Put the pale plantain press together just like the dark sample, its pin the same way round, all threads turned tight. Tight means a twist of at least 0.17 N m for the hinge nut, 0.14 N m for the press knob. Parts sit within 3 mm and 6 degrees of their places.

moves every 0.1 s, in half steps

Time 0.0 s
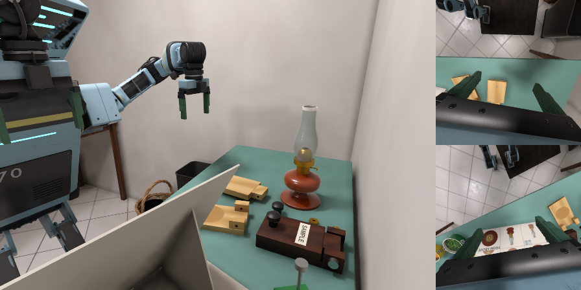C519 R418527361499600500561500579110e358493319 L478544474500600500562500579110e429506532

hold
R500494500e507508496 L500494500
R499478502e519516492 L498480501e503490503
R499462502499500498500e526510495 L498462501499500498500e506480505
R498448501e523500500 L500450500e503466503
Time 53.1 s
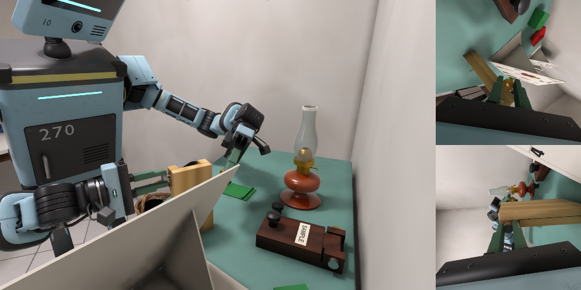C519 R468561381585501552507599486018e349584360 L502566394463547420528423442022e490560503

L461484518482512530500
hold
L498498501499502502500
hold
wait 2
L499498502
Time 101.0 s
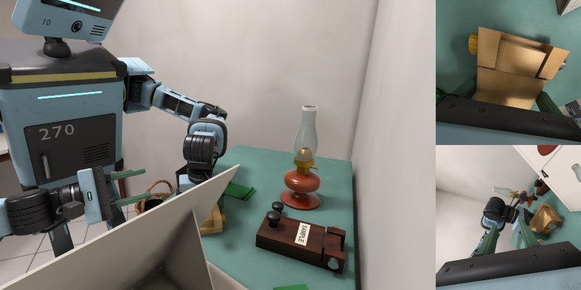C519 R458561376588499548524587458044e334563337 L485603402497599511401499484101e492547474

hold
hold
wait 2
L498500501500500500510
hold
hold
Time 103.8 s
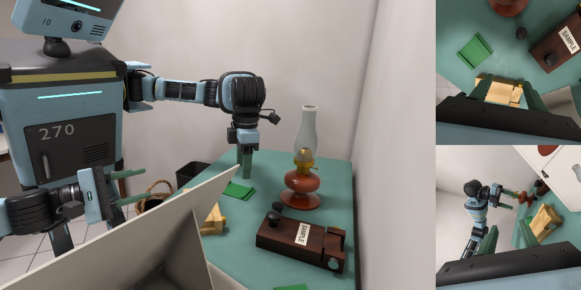C519 R458561376588499548524587458044e334563337 L517569405498600505521505402064e498525476

L578528502498404494500
L582536501496404495500
L583554499496404495500
L579562498496408495500
L560558499497422497500
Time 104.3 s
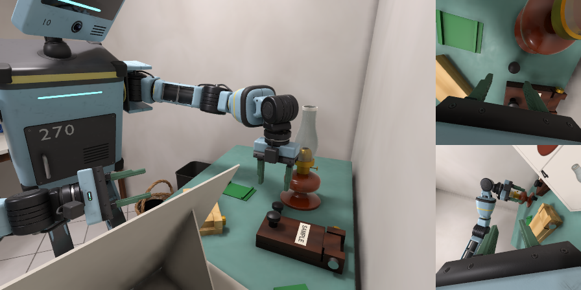C519 R458561376588499548524587458044e334563337 L538582405499600501589502454064e495529469

L539544499497440497500
L520524498497466497500
hold
L500502500
hold
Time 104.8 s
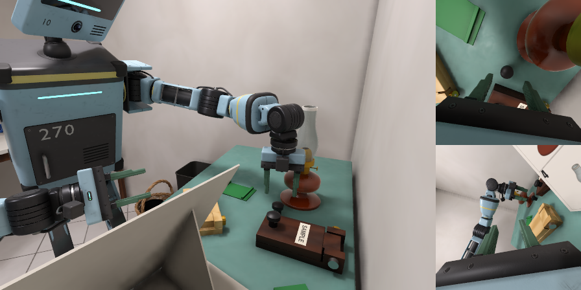C519 R458561376588499548524587458044e334563337 L542587405500600500596500474064e494531466

L500502500500500500500
L498510501
L497522503
L497534505
L497538503
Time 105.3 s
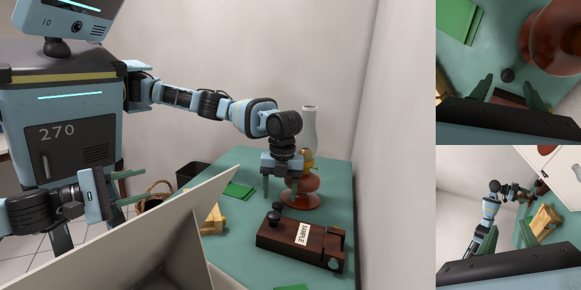C519 R458561376588499548524587458044e334563337 L541592406500600500597500474064e494533467

L497538503
L498532501
L500526500
L500520500
L500510500
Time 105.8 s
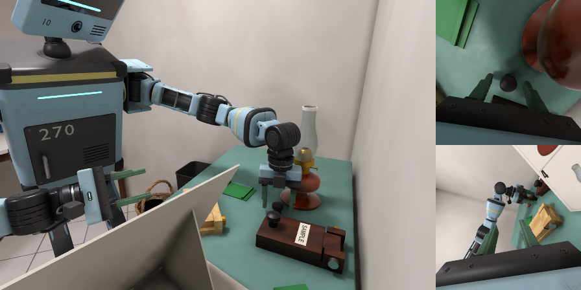C519 R458561376588499548524587458044e334563337 L541600406500600500596500474064e493537466

hold
hold
L499500498500500500460
L500500500500500500460
L500500500500500500460
L500500500500500500460
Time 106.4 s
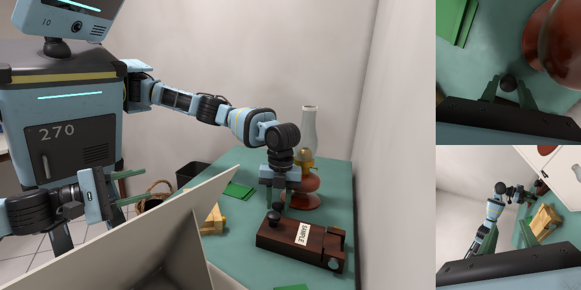C519 R458561376588499548524587458044e334563337 L541600406500600500596500474033e492537466

L500500500500500500466
hold
L500496500
L500490500
L500480500
L500472500
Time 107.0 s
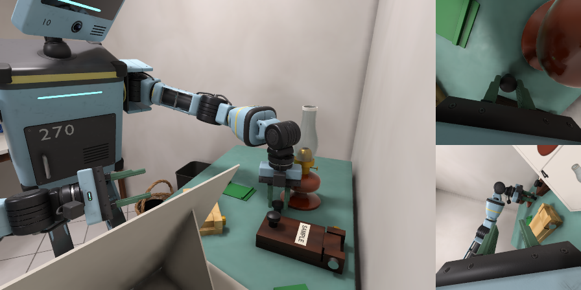C519 R458561376588499548524587458044e334563337 L541598406500600500596500474032e493536467

L500470500
L500476500501500502500
L501486502
L500494500
L500498500
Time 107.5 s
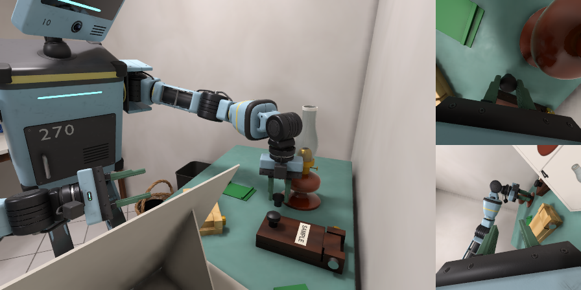C519 R458561376588499548524587458044e334563337 L541592406499600500597501474032e493534467

hold
hold
L481486506500478500500
L458472512500456500500
L437468519500446500500e520504567
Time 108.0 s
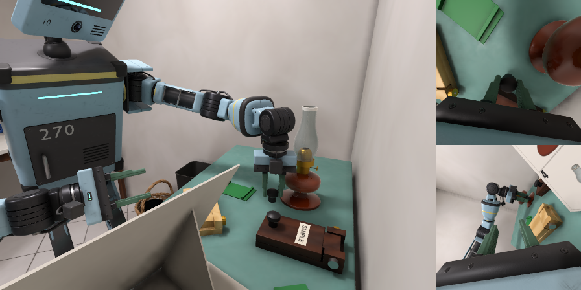C519 R458561376588499548524587458044e334563337 L535588407501600500600499494032e495535473

L421472523501442502500
L409474525501438502500
L398474528501432502500
L390476530501428502500
L387478533501428504500
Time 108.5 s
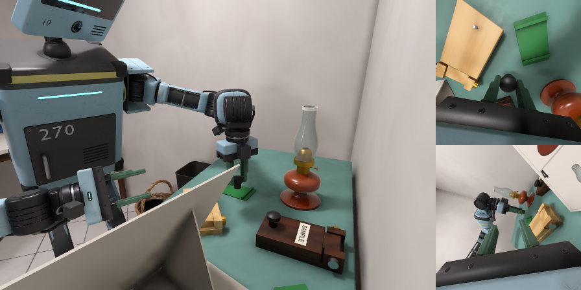C519 R458561376588499548524587458044e334563337 L509581414501600500585499553032e498538489

L387480533501426504500e500510535
L388484531501424502500e499508525
L398494528501428502500e499508517
L425504522501436502500e500498513
L452510514501450502500e500496508
